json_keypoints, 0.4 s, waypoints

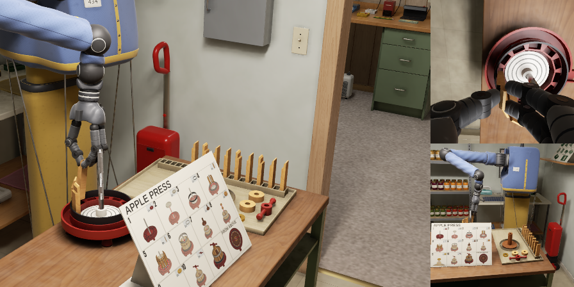R 561 -437 199, 8 -19 -98, 97 26 3, 3, tips 0 -13 176, 15 13 177, -15 12 178. Camera 1909 -1495 948, -58 72 -37, 77 64 5
{"arm": {"points": [551.8, -413.6, 316.6, 550.4, -439.7, 198.9, 572.5, -433.7, 199.6], "thumb": [0.0, -12.8, 176.0], "index": [15.2, 12.9, 177.3], "middle": [-15.2, 12.3, 177.7]}}

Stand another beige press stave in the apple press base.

{"arm": {"points": [550.1, -413.2, 310.0, 550.5, -438.8, 192.4, 569.8, -433.5, 193.0], "thumb": [0.0, -2.9, 171.2], "index": [15.2, 5.6, 174.4], "middle": [-15.2, 4.1, 174.5]}}
